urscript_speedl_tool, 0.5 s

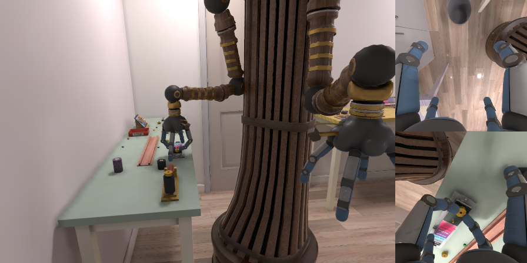R -120 410 1122, 0 100 0, -99 0 15, 17, tips 0 -18 163, 127 0 171, 0 18 163, -127 0 171. L 353 299 494, 0 100 0, -74 0 67, 195, tips 0 110 179, 110 0 179, 0 -110 179, -110 0 179. Base. Camera 445, -1 27 96, 100 4 0

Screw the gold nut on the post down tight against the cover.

speedl(in_tool([0.000, 0.000, -0.001, 0.00, -0.01, -1.64]), a=5) # right
rq_move(226) # right
set_thumb([0.000, -0.014, 0.003]) # right
set_index([0.000, 0.000, 0.001]) # right
set_middle([0.001, 0.015, 0.005]) # right
set_ring([0.000, 0.000, 0.000]) # right
speedl(in_tool([0.000, 0.001, 0.000, 0.00, 0.00, 0.00]), a=5) # left
rq_move(0) # left
set_thumb([0.000, 0.000, 0.000]) # left
set_index([0.000, 0.000, 0.000]) # left
set_middle([0.000, 0.000, 0.000]) # left
set_ring([0.000, 0.000, 0.000]) # left
set_base([0.000, 0.000, 0.000])
